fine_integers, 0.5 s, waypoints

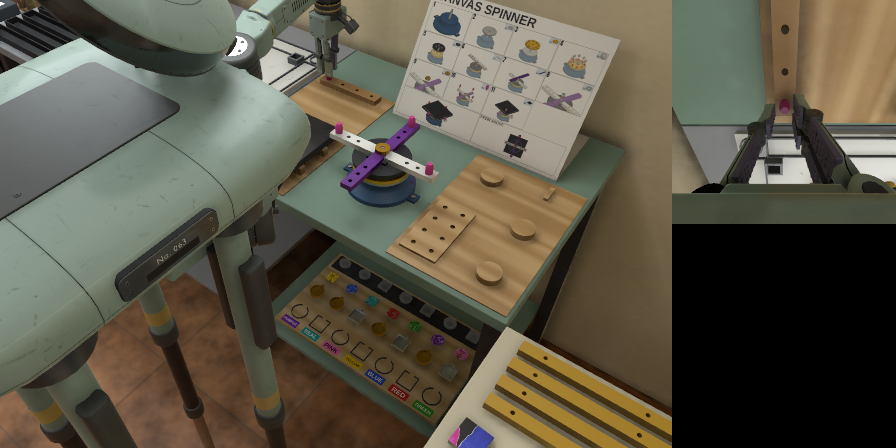R 837 296 53, 0 0 -100, -100 1 0, 22. Base. Camera -212 -548 836, 55 44 -71, 61 -79 -1
83700,29596,5306,-22135,22270,-13,2206,0,0,0

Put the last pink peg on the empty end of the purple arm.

83686,29648,3580,-22134,22266,-20,2204,-6,8,1
